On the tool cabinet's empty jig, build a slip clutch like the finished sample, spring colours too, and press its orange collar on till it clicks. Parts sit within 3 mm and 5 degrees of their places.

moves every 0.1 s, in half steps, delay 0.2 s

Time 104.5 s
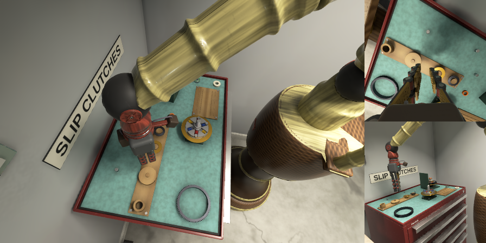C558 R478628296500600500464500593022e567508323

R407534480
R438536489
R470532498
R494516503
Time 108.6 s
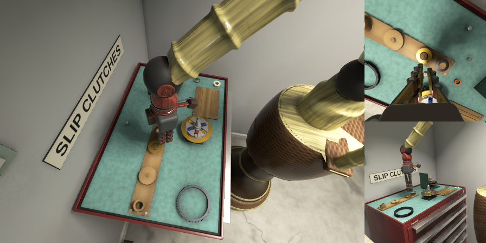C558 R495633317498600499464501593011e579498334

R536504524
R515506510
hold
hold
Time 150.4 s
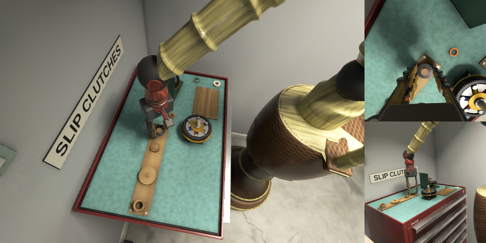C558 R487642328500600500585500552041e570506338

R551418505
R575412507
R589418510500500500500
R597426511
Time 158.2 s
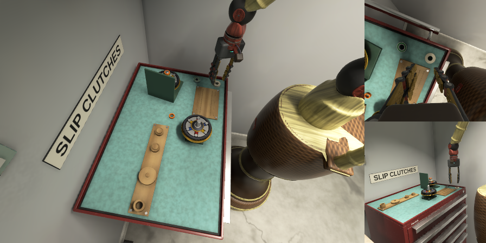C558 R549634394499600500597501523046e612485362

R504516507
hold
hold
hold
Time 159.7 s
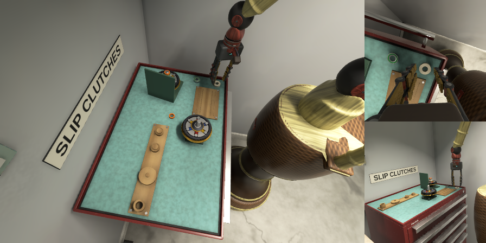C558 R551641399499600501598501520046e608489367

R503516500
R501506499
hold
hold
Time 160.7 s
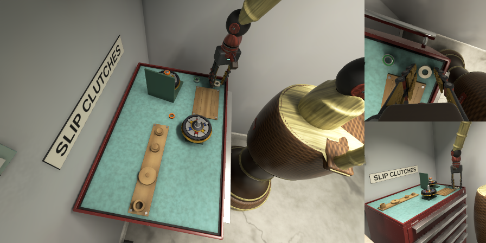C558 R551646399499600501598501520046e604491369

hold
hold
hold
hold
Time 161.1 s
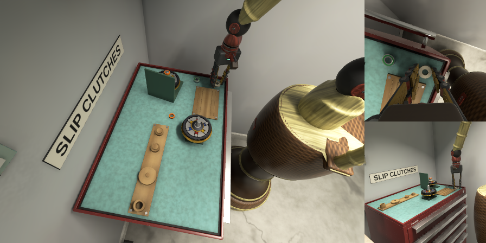C558 R551646399499600501598501520033e604491369

R501496501500500500490
R501484499
R497470491
R490452469
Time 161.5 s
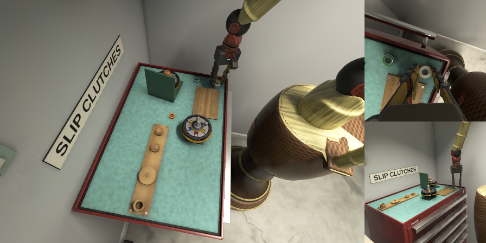C558 R551646399499600501598500520033e604491369

R482444443
R472448420
R465458407
R460464401
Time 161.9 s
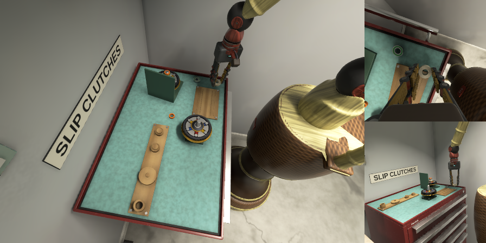C558 R548637392499600501598501520033e609487363

R461466400
R463464401
R464464402
R465464401
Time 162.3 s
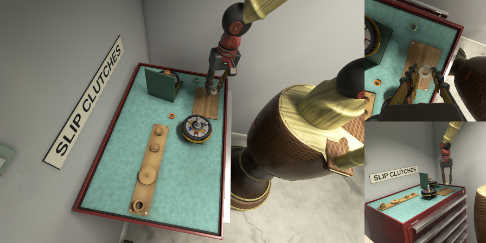C558 R540630371500600502598500520033e611485355

R464466400
R460464401
R462466404
R464472408
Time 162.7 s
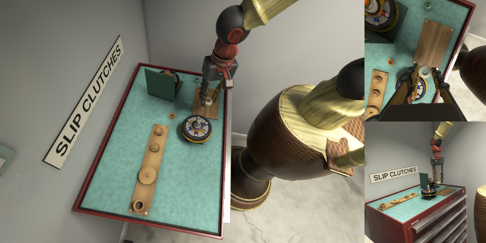C558 R531623351499600502598500520033e611483348

R469482417
R481502444
R491516473
R499516493
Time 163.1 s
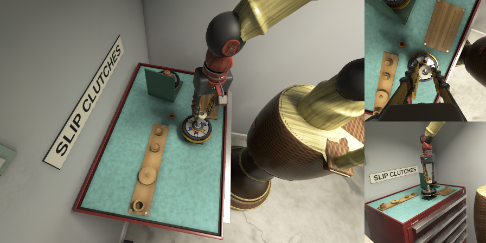C558 R524618333500600501598500520033e607484342

hold
R504496502
hold
hold
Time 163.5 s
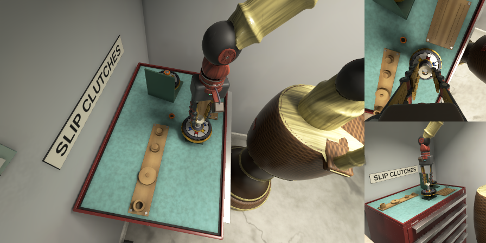C558 R523621331499600500598501520033e604485341

hold
R501498501
R501500501
R504504502
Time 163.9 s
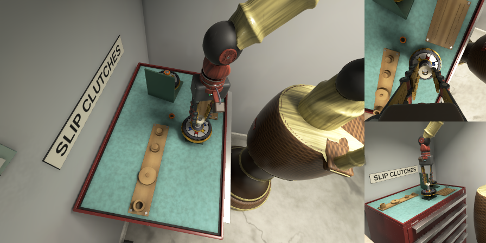C558 R523621331499600500598501520033e604485341

R504506502
R503508500
R501508501
R501508501
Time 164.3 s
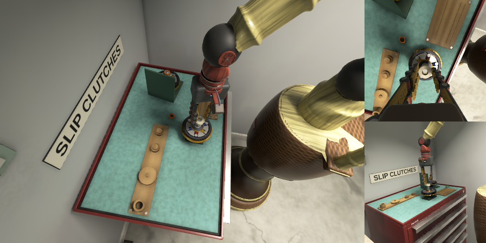C558 R523623331500600500598500520033e604485341

R501508501
R503506500
R503506500
R503508500
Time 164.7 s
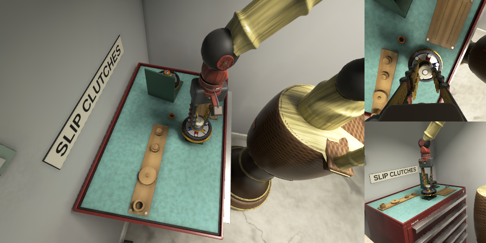C558 R523625331500600500598500520033e602486341

R503508500
R501508501
R501508501
R503508500
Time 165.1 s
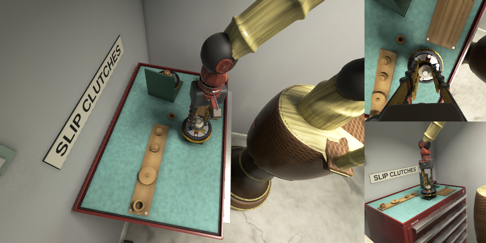C558 R523627331500600500598500520033e601487341

R503508500
R503506500
hold
R501498501500500500512
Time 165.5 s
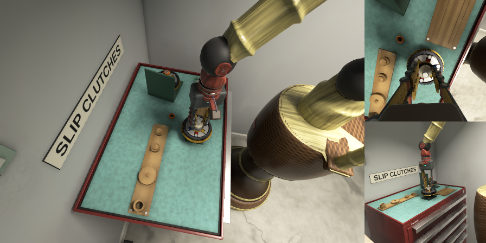C558 R523629331500600500598500520033e600488340

hold
hold
hold
hold
hold
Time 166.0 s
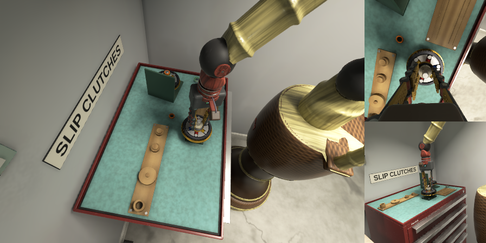C558 R523630331500600501598500520034e599488340

hold
hold
R504498502
hold
hold
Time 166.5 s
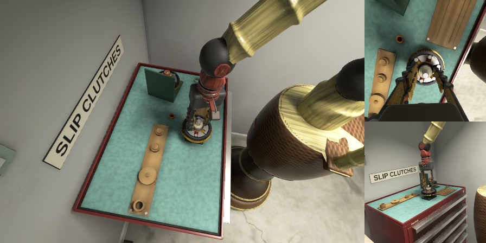C558 R523630331500600500598500520045e599488340

hold
hold
hold
R504494502
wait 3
R503482503
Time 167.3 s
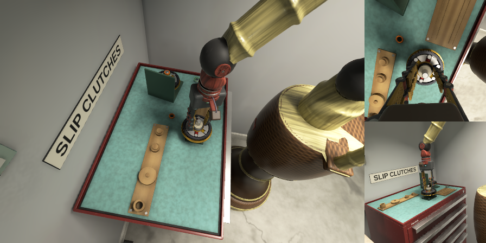C558 R523630331500600500598500520045e600488340

R503464506
R504442519
R506434538
R506452571
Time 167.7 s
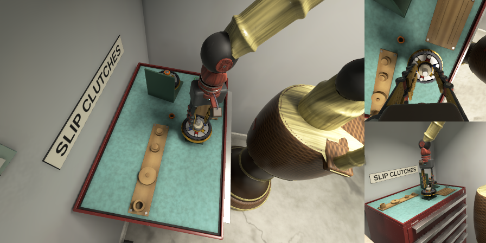C558 R523625331500600500598500520045e601487341

R506482598
R506512612
R503524615500502500497
R507530613
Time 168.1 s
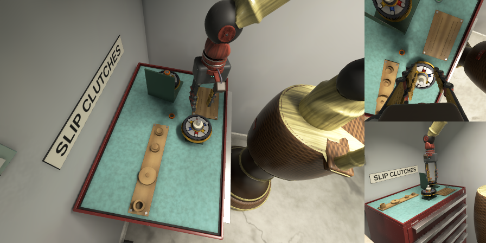C558 R524618347499600500598501520045e607483346

R509530612
R509530612
R507530613
R507532613
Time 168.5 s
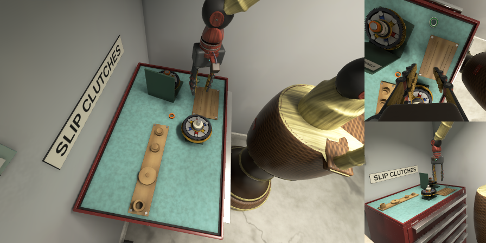C558 R525624370499600499598501519042e604485353

R506532612
R506536606
R506540595
R506540562
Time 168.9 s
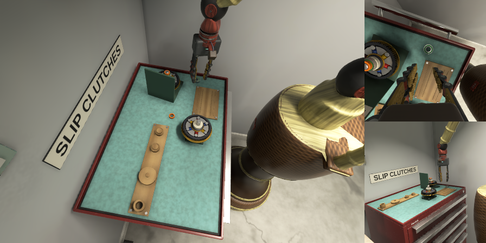C558 R526631392499600499598501519042e599489363

R505534531
R503520509
hold
hold
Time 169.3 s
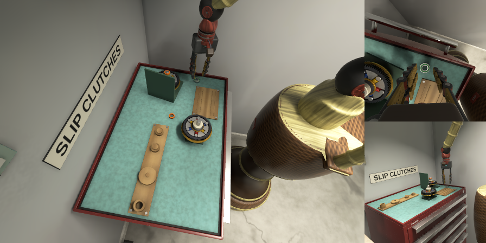C558 R527639404500600500598500519042e594494371

hold
hold
hold
hold
R501498499
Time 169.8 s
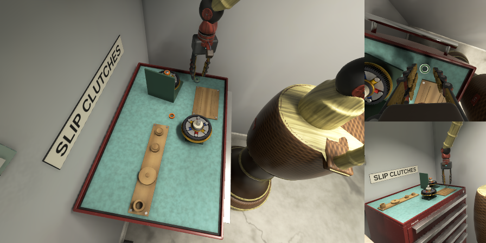C558 R527639404499600500598501519042e594494371

hold
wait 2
R501502501
R501510501
R503522500
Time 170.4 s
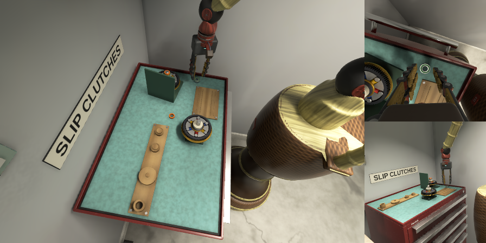C558 R527639404499600500598501519042e593494371

R503528500
R503524500
R503516500
hold
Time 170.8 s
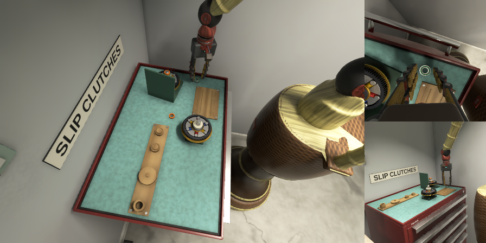C558 R527644404500600500598500519042e591497372

hold
hold
R501498499500500500479
R500498500
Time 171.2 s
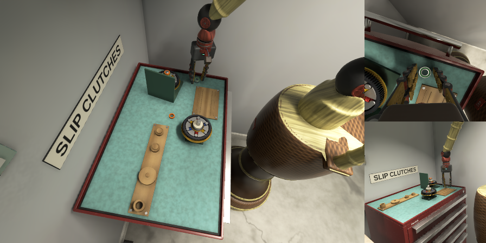C558 R527646404499600500598500519042e590498373

hold
hold
hold
hold
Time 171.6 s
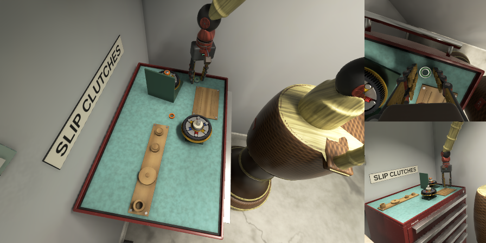C558 R527646404500600500598500519041e590498373

hold
hold
R503494500
R503484497
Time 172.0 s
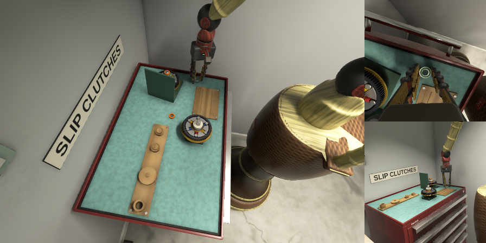C558 R527646404500600500598500519030e590498373

R503468492
R501452469
R499442441
R500448415
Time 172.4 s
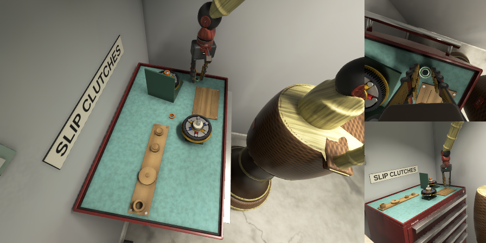C558 R527644403499600500598501519030e591496372

R499456400
R498464395
R497464397
R499466397
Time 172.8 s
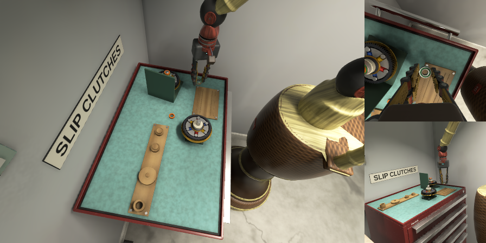C558 R526634387499600501598500519030e597490362

R499464397
R498464395
R498464395
R498464395
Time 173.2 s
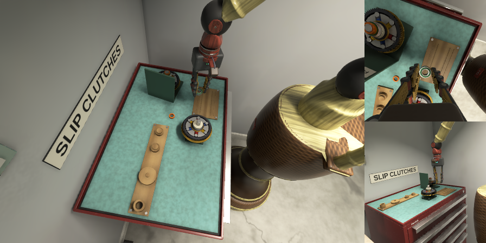C558 R525627366499600501598500519030e602486353

R498464398
R498472404
R499484414
R501502442
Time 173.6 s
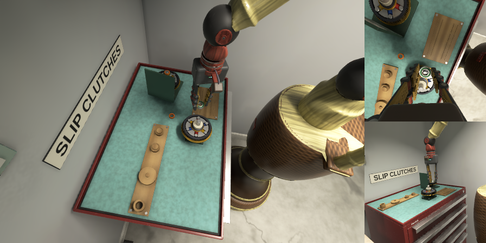C558 R524620344499600501598500520030e606484345

R501516472
R502514493
hold
hold
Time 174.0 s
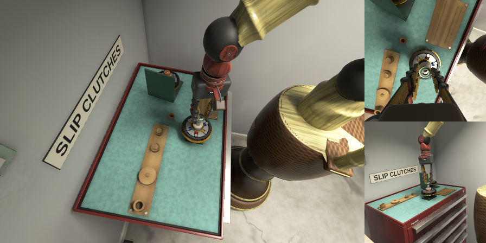C558 R523620331500600501598500520030e605485341

hold
R503498500
hold
hold
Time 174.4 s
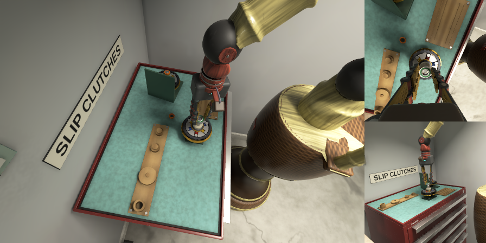C558 R523621331500600500598500519030e605485341

R501500501
R501504501
R504506502
R504508502
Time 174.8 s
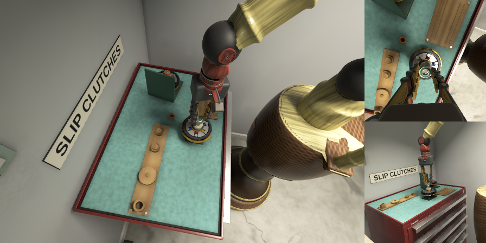C558 R523621331500600500598500520030e604485341

R504508502
R503508500
R503506500
R503506500
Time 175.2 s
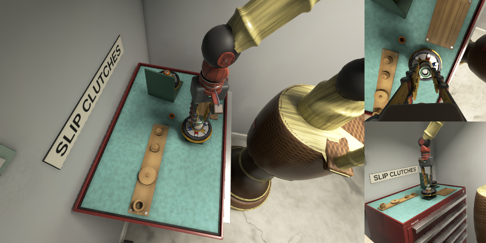C558 R523623331500600500598500519030e603486341

R503506500
R503508500
R503508500
R503506500
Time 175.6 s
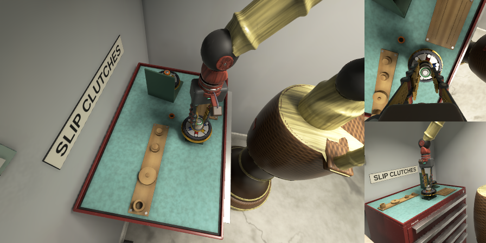C558 R523626331500600500598500519030e602486341

hold
R503498500500500500511
hold
hold
